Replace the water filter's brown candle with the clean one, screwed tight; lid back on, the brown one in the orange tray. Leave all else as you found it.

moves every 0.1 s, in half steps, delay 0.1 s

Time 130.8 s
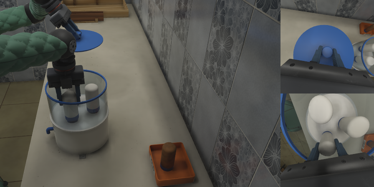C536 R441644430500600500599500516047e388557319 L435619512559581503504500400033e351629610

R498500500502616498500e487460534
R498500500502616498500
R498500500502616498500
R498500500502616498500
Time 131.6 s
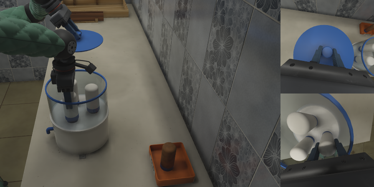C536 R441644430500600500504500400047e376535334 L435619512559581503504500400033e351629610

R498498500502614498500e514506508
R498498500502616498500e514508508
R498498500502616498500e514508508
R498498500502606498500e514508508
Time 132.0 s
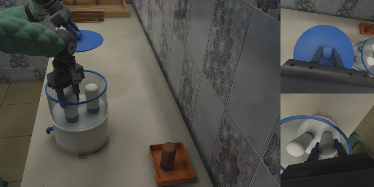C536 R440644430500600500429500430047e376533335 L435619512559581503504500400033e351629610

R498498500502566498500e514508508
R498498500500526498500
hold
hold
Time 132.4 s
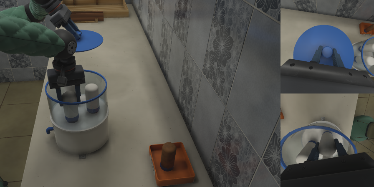C536 R440644430500600500407500464047e375533336 L435619512559581503504500400033e351629610

R498500500500500498510
hold
hold
hold
R498496500500492500500
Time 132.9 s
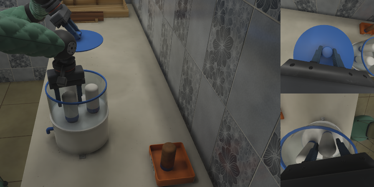C536 R441644430500600500407500464057e375533336 L435619512559581503504500400033e351629610

R498496500500452500500e530534483
R498498500500410500500
R498498498500392500500e545566459
R498498498500386500500
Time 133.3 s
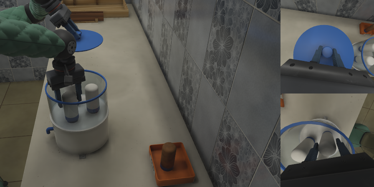C536 R440644430500600500424500435057e378538331 L435619512559581503504500400033e351629610

R498498500500386498500
R498496502500386498500e537558475
R496496502500386500500
R498498500500386500500e534556483
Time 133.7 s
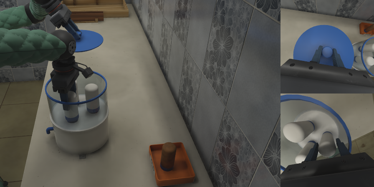C536 R441644430501600500497500400057e384550323 L435619512559581503504500400033e351629610

R498496500500384500500
R498496500498386500500e532550489
R496496502498388500500
R498498500500386500500
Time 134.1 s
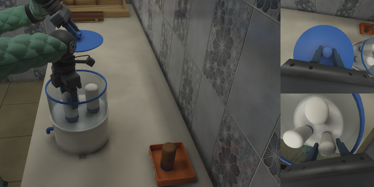C536 R441644430501600500572500430057e389560318 L435619512559581503504501400033e351629610

R498498500500384500500e526544493
R498498500500386500500
R498498502500384500500e524542497
R496496502500386500500
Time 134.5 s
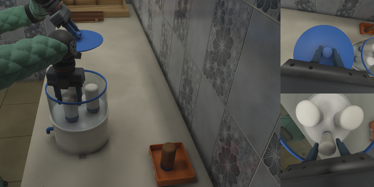C536 R441644430500600500600500507057e392568314 L435619512559581503504500400033e351629610

R498496500498388500500e522536501
R498496500498386498500
R498498502500384500500e522534501
R496498502500386500500
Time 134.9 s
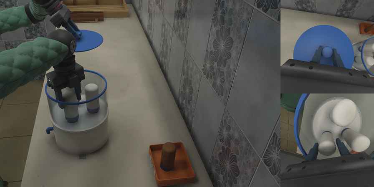C536 R441644430501600500562499579057e395575313 L435619512559581503504501400033e351629610

R498498500498384500500e520534502
R498496500498386500500
R498496500500386500500e518530504
R496496502500394500500
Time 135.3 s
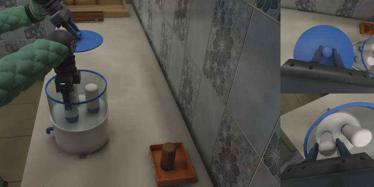C536 R441644430500600500482500598057e397580311 L435619512559581503504501400033e351629610

R496498502500434500500e514520506
R498496502500474500500
hold
R498496500500500498460
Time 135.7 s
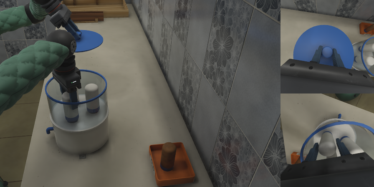C536 R441644430500600501437500577057e398584311 L435619512559581503504501400033e351629610

R496498500500500498460
R496498500500500500460
R498496502498500500460
R498496502498500500490
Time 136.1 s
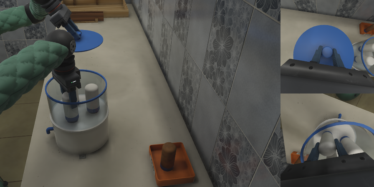C536 R440644430501600501436500577047e398584310 L435619512559581503504501400033e351629610

R498496502500500500490
R498496500500508500490
R498496500500548500500e506492512
R498498500500590502500e504486514
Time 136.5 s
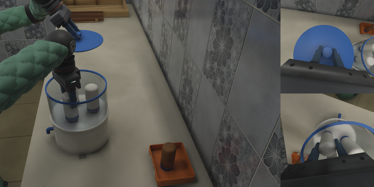C536 R440644430501600501441500581047e398583311 L435619512559581503504501400033e351629610

R498498502500610502500
R498498502500614502500e502480514
R498498500502614502500
R498498500502614502500e500480512
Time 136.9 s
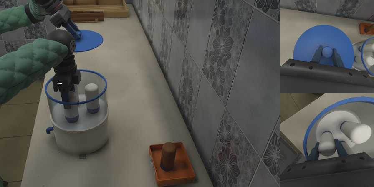C536 R440644430501600500516500599047e397579312 L435619512559581503504501400033e351629610

R498498500502614500500
R498498500504614500500e498480514
R498498500504616500500
R498498500504612500500e496478514
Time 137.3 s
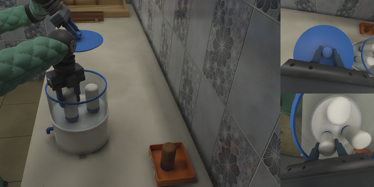C536 R440644430501600499584500554047e395572314 L435619512559581503504500400033e351629611

R498498500504616498500e496476514
R498498500504616498500
R498498500504614498500e492472516
R498498500502614498500e494472518
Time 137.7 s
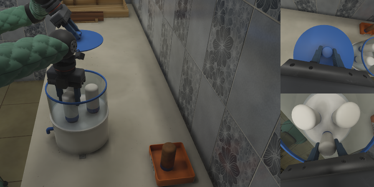C536 R440644430500600499596500474047e392565316 L435619512559581503504500400033e351629611

R498498500502614498500
R498498500502614498500e491466524
R498498500502616498500
R498498500502616496500e487462528
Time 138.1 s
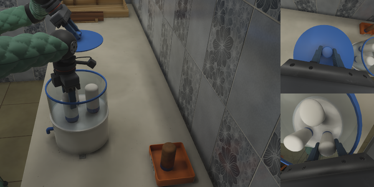C536 R441644430499600500545500411047e388558319 L435619512559581503504500400033e351629610

R498498500500614496500
R498498500500614498500e487456536
R496498500500616498500
R496498500500612498500e483450546
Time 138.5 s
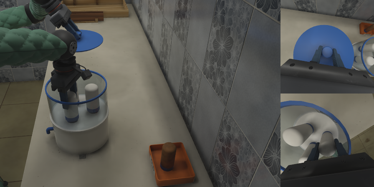C536 R441644430499600500463500407047e384548324 L435619512559581503504501400033e351629610

R498498500500612498500
R498498500500606498500e483452554
R498498502500568498500
hold
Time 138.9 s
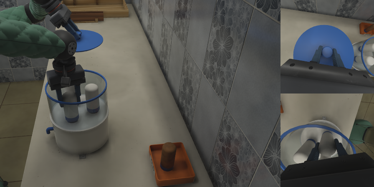C536 R441644430500600501409500459047e377536332 L435619512559581503504500400033e351629610

hold
hold
R498496500500500498510
hold
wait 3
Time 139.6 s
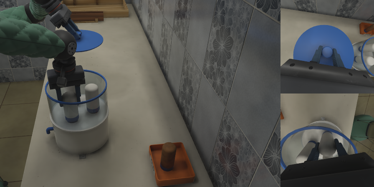C536 R441644430500600501407500464047e376535334 L435619512559581503504500400033e351629610

hold
hold
hold
R498498500498492500500
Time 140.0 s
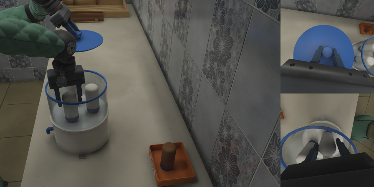C536 R441644430500600501407501464057e376534334 L435619512559581503504500400033e351629610

R498498500498452500500
R498498500500410500500e541556467
R498498498500390500500
R498500498500388500500e543564465
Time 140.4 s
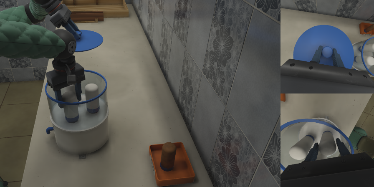C536 R440644430500600500430500428057e379539330 L435619512559581502504500400033e351629610

R496498500500386498500
R496498500500384500500e539560475
R498496502500384500500
R498498500500384500500e534554485
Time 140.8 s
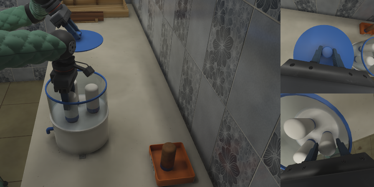C536 R440644430500600500508500400057e385551322 L435619512559581503504500400033e351629610

R498498500500388498500e530550487
R498498500500384498500
R498496500498386500500e528546493
R496496502498386500500
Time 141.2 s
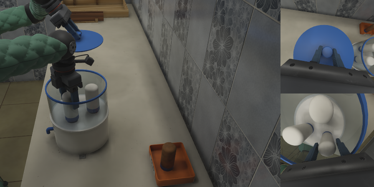C536 R441644430501600501579500439057e389560317 L435619512559581503504501400033e351629610

R498498502500388500500e526542497
R498496500500386500500
R498498500500386500500e524540497
R496498502498384500500
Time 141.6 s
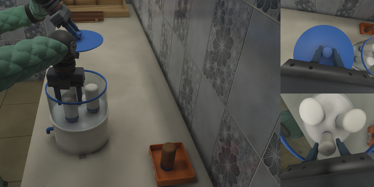C536 R441644430501600500598499518057e392568314 L435619512559581503504500400033e351629610

R498498500498386500500e524538501
R498496500500386500500
R498498500500386500500e520536500
R496496502500386498500
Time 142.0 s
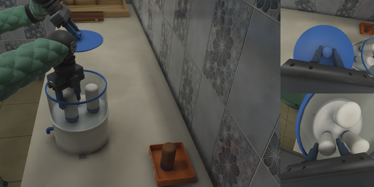C536 R441644430500600500553499585057e395575312 L435619512559581503504500400033e351629610

R496498502500386500500e520532504
R498496502498384500500
R498498500498384500500e520532504
R498496502500392500500
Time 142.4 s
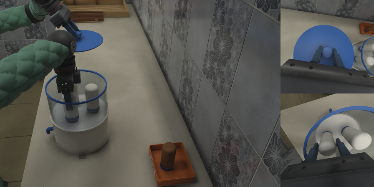C536 R441644430501600500473500596057e397581311 L435619512559581503504501400033e351629611

R498498500500432500500
R498496500500474498500
hold
R496496502500500500460
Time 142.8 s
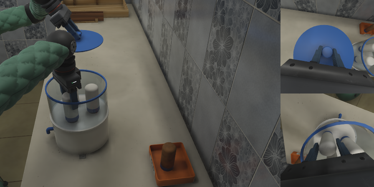C536 R441644430501600501436500577057e398584311 L435619512559581503504501400033e351629610

R496498502500502500460
R498498502500502500460
R498498500500500500490
R498498500500508500490
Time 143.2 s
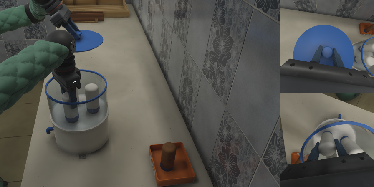C536 R440644430501600501437500577047e398584311 L435619512559581503504501400033e351629611

R498498500500546500490e508500512
R498498500500588500500
R498498500500610500500e502482514
R498498502500616500500
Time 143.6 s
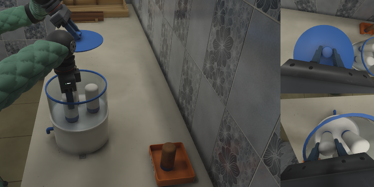C536 R440644430501600500474500596047e398582311 L435619512559581503504501400033e351629610

R498498500502616500500e500480514
R498498500502616500500
R498498500502614500500e498480514
R498498500502616500500
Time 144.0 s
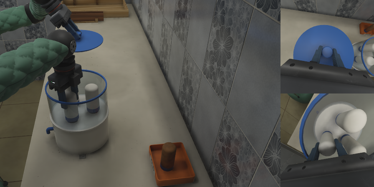C536 R440644430501600499554500584047e396576312 L435619512559581503504500400033e351629610

R498498500502616500500e498478514
R498498500504614500500
R498498500504614498500e496476514
R498498500502614498500
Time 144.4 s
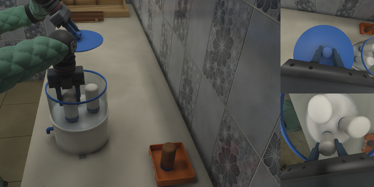C536 R440644430500600499599500516047e393570314 L435619512559581503504500400033e351629610

R498498500502616498500e496474516
R498498500502616498500
R498498500502614498500e492470520
R498498500502614498500
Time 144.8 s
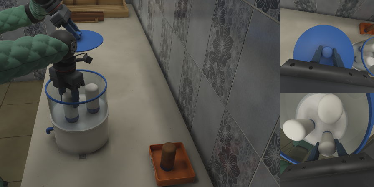C536 R441644430499600500577500437047e391563317 L435619512559581503504500400033e351629610

R498498500502614498500e489464524
R498498500502618496500e491462528
R498498500500616496500
R498498500500616498500e485456536
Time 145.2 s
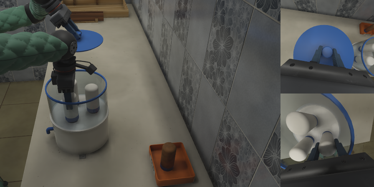C536 R441644430499600500505500400047e387554321 L435619512559581503504500400033e351629610

R498498500500614498500
R498498500500614498500e483452546
R498498500500616498500
R498498500500606498500e485452552
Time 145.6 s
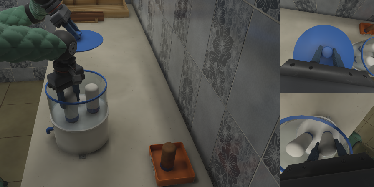C536 R441644430499600501429500430047e381543327 L435619512559581503504500400033e351629610

R498498500500568498500
hold
R498498500498504498500
hold
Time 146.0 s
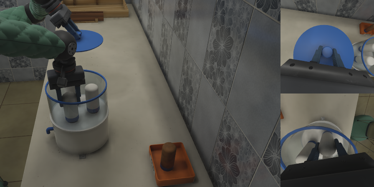C536 R441644430500600501407500464047e377536333 L435619512559581503504500400033e351629610

hold
R498498500498500498510
hold
hold
hold
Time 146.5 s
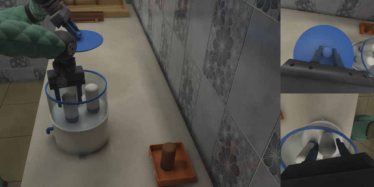C536 R441645430500600500407500464057e377536333 L435619512559581503504500400033e351629610

R498496500500492498500
R498496500500452500500e528534485
R498498500500410500500
R498500498500388500500e545566463
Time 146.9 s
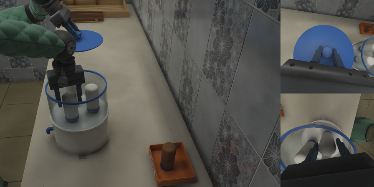C536 R440644431501600500412501452057e378537332 L435619512559581503504500400033e351629610

R498498498500386500500
R498496500500388500500e539558475
R498496502500386498500
R496498500500386498500e534556481
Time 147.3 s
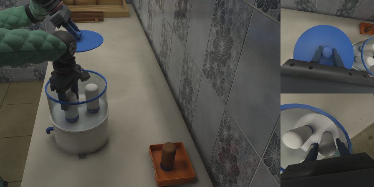C536 R441644430500600500476500403057e384549323 L435619512559581503504501400033e351629610

R496498500498386500500
R498498500498386500500e532550489
R498498502500386500500
R498498500500386500500e528548491
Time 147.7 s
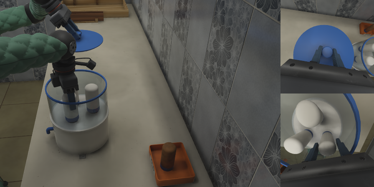C536 R440644430501600500556500417057e389559318 L435619512559581503504501400033e351629610

R498496500500384500500
R498498500500386500500e524540497
R498498500500386500500e524540497
R496498502500386500500
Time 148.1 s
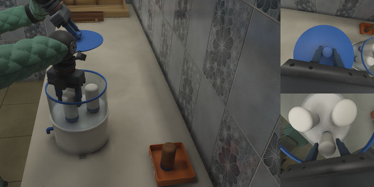C536 R441644430500600500599500486057e392567315 L435619512559581503504501400033e351629610

R498496502498386498500e522536501
R498496502500384498500
R498498500498384500500e522536501
R498498500498384500500
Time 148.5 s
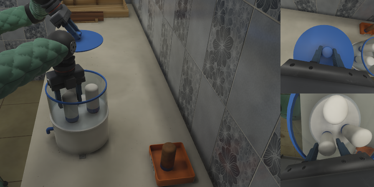C536 R441644430501600500577499564057e395574313 L435619512559581503504501400033e351629610

R496498500498384500500e520532502
R496496502500384500500
R498496500500394500500e518530504
R498498500500432500500
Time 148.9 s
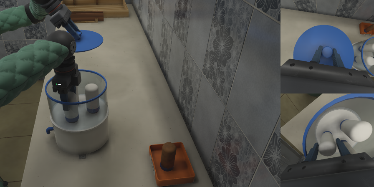C536 R440644430501600500503500600057e397580311 L435619512559581503504501400033e351629610

hold
hold
R496496502500500500460
R498496502500500500460
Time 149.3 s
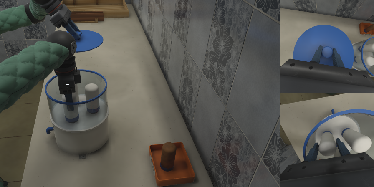C536 R441645430500600501473500596057e398582311 L435619512559581503504501400033e351629611

R498496502500500500460
R498496500500500500490
R498496500500508500490
R498496500500548500490e506494512
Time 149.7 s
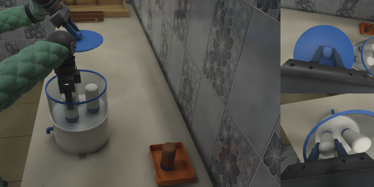C536 R440645430500600501473499596047e398582311 L435619512559581503504501400033e351629610

R498496500500590500500
R498496500500612500500e500478516
R498496500500614500500
R498496500500614500500e500478516
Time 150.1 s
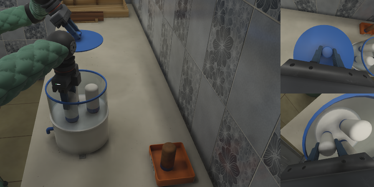C536 R440645430501600500527500596047e397578312 L435619512559581503504501400033e351629610

R498496500500614500500
R498496500502614500500e498476516
R498496500502614500500
R498496500502614500500e498476516
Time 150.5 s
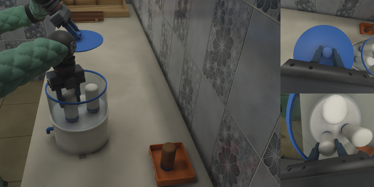C536 R440645430501600500589500545047e394572313 L435619512559581503504500400033e351629610

R498496500502616500500
R498496500502616500500e496474518
R498496500502616500500
R498496500502614498500e494470520
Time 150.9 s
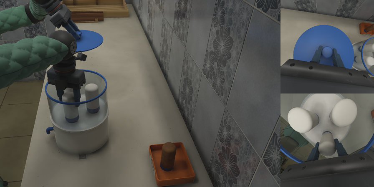C536 R441645430500600499593500464047e392565316 L435619512559581503504500400033e351629610

R498496500502614498500
R498496500502616498500e491464524
R498496500502616498500
R498496500502616498500e487460530
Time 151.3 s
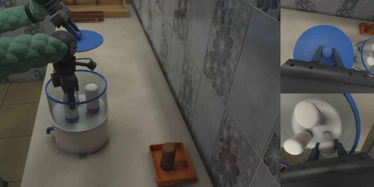C536 R441645430500600500536500407047e388557319 L435619512559581503504500400033e351629610

R498496500502614498500
R498496500502614498500e487458536
R498496502502618498500
R496496502500618498500e483450548
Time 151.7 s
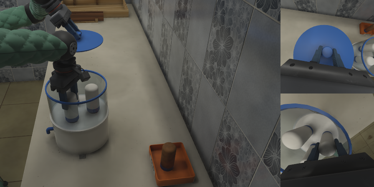C536 R441645430500600500456500410047e383547325 L435619512559581503504500400033e351629610

R496496502500616500500
R498496502502578500500
R498496500
R498496500500514498500
